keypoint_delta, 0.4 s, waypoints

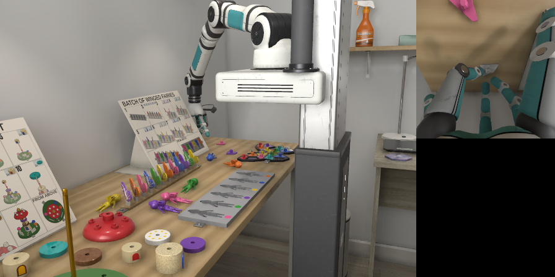R -67 355 1780, 0 100 0, -98 0 -20, 21, tips 0 -18 146, 113 -36 129, 11 15 146, -11 15 146, -113 -36 129. Base. Camera 407, 0 21 98, 100 2 0

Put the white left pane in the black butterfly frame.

R490508493502499508498499490t500501500i500500500m500500500r500500500l500500500
